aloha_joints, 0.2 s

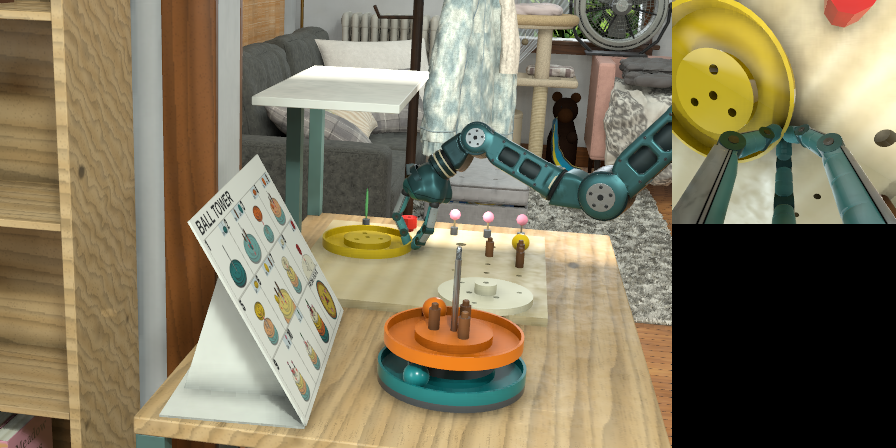R joints 19 32 81 19 -64 158, 635 -147 33, 20 1 -98, -98 -4 -20, 2, tips 0 -12 153, 6 4 152, -8 4 152. Torso joints 596. Base. Camera 431 1729 585, 18 -95 -27, -98 -20 3
[0.332, 0.553, 1.405, 0.326, -1.112, 2.753, 0.01, 0.000, -0.012, 0.153, 0.006, 0.004, 0.152, -0.008, 0.004, 0.152, 0.596, 0.000, 0.000, 0.000]

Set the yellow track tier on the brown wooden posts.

[0.332, 0.553, 1.406, 0.326, -1.113, 2.753, 0.14, 0.000, 0.013, 0.137, -0.019, -0.011, 0.130, 0.020, -0.012, 0.129, 0.596, 0.000, 0.000, 0.000]
